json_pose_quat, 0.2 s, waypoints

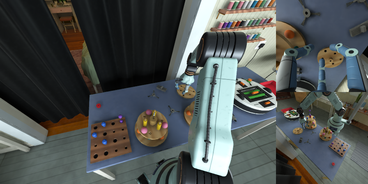R 365 -415 136, -2 1 -100, 82 -57 -3, 48, tips 0 -32 147, 28 16 147, -28 16 147. Base. Camera 40 170 745, 58 -34 -74, -51 -86 0
{"arm": {"position": [0.365, -0.415, 0.136], "rotation": [0.009, -0.885, -0.466, 0.009], "gripper": 0.048, "thumb": [0.000, -0.032, 0.147], "index": [0.028, 0.016, 0.147], "middle": [-0.028, 0.016, 0.147]}, "base": [0.000, 0.000, 0.000]}

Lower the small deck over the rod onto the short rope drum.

{"arm": {"position": [0.379, -0.464, 0.124], "rotation": [0.003, -0.885, -0.466, 0.007], "middle": [-0.029, 0.016, 0.147]}}
